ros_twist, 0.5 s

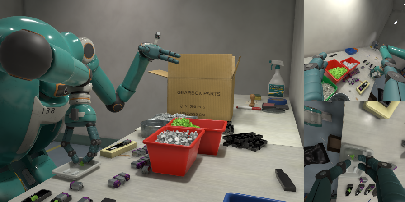R 335 -142 31, 17 -25 -95, 96 26 10, 15, tips 0 -17 145, 12 16 147, -12 15 147. L 406 271 316, 56 -82 -7, -78 -56 27, 126, tips 0 75 145, 12 -74 147, -12 -74 147. Camera 816 -807 316, -37 91 -16, 93 38 0

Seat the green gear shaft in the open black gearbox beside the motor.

right_twist: {linear: {x: -0.001, y: 0.001, z: -0.007}, angular: {x: 0.01, y: 0.01, z: 0.01}}
right_gripper: {position: 0.014}
right_thumb: {thumb_x: 0.000, thumb_y: 0.000, thumb_z: 0.000}
right_index: {index_x: 0.000, index_y: -0.003, index_z: 0.001}
right_middle: {middle_x: 0.000, middle_y: 0.000, middle_z: 0.000}
left_twist: {linear: {x: 0.000, y: 0.000, z: 0.000}, angular: {x: 0.00, y: 0.00, z: 0.00}}
left_gripper: {position: 0.126}
left_thumb: {thumb_x: 0.000, thumb_y: 0.000, thumb_z: 0.000}
left_index: {index_x: 0.000, index_y: 0.000, index_z: 0.000}
left_middle: {middle_x: 0.000, middle_y: 0.000, middle_z: 0.000}
